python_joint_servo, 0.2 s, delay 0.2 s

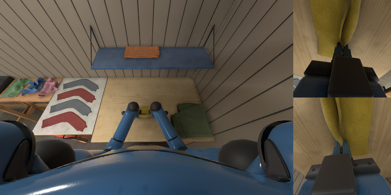R joints -26 -1 102 -3 -93 -64, 423 -60 20, 14 1 -99, 99 0 14, 10. L joints -22 -3 105 -3 -94 -68, 420 86 22, 14 -1 -99, -99 0 -14, 11. Torso joints 696. Base. Head 0 58. Camera 96 0 828, 53 0 -85, 0 -100 0
right.servo_j([-0.459, -0.021, 1.781, -0.057, -1.630, -1.118])
right.gripper.move(0.010)
left.servo_j([-0.391, -0.057, 1.826, -0.046, -1.633, -1.185])
left.gripper.move(0.011)
torso.move(0.696)
base.move(0.000, 0.000, 0.000)
head.move(0.000, 1.012)

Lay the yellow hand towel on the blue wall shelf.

right.servo_j([-0.456, -0.017, 1.774, -0.058, -1.633, -1.119])
right.gripper.move(0.005)
left.servo_j([-0.388, -0.056, 1.819, -0.051, -1.630, -1.192])
left.gripper.move(0.006)
